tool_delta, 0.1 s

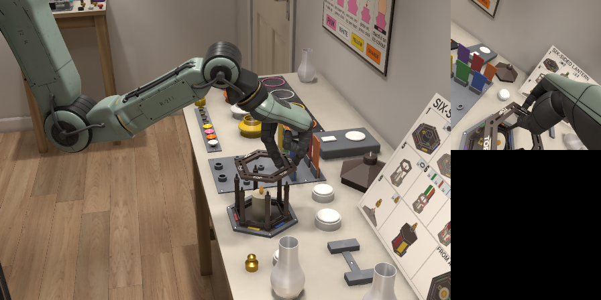R 114 561 994, 4 100 0, 99 -4 11, 7, tips 20 37 149, 21 72 150, 8 54 76, -13 51 67. Base. Camera 1556, -2 47 88, 100 3 0

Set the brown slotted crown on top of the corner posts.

R509493521501501500493t502514496i501488496m500499501r500499501
